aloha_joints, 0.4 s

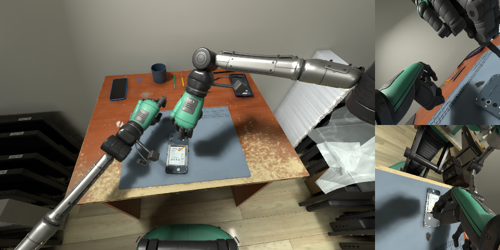R joints 94 25 -98 86 120 -79 -102, 430 -4 844, 11 6 -99, -91 42 -7, 0, tips 13 38 124, 21 48 122, 4 54 123, -9 33 67, -19 34 62. L joints 6 29 -24 111 -5 -8 22, 548 96 824, 73 -26 -63, -52 38 -76, 10, tips 17 -29 107, 18 -65 108, 6 -43 74, -10 -40 66, -21 -40 60. Torso joints 217. Base. Head 0 44. Camera 148 0 1258, 60 0 -80, 0 -100 0
[0.101, 0.511, -0.413, 1.933, -0.085, -0.145, 0.380, 0.11, 0.017, -0.029, 0.107, 0.018, -0.065, 0.108, 0.006, -0.043, 0.074, -0.010, -0.040, 0.066, -0.021, -0.040, 0.060, 1.643, 0.433, -1.707, 1.501, 2.094, -1.372, -1.783, 0.00, 0.013, 0.038, 0.124, 0.021, 0.048, 0.122, 0.004, 0.054, 0.123, -0.009, 0.033, 0.067, -0.019, 0.034, 0.062, 0.217, 0.000, 0.000, 0.000, 0.003, 0.766]

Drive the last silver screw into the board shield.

[0.101, 0.511, -0.413, 1.934, -0.086, -0.145, 0.380, 0.11, 0.017, -0.028, 0.107, 0.018, -0.065, 0.108, 0.006, -0.043, 0.074, -0.010, -0.040, 0.065, -0.021, -0.040, 0.060, 1.643, 0.447, -1.705, 1.519, 2.092, -1.352, -1.750, 0.00, 0.011, 0.046, 0.122, 0.020, 0.047, 0.122, 0.005, 0.049, 0.120, -0.009, 0.033, 0.067, -0.018, 0.034, 0.063, 0.217, 0.000, 0.000, 0.000, 0.004, 0.766]
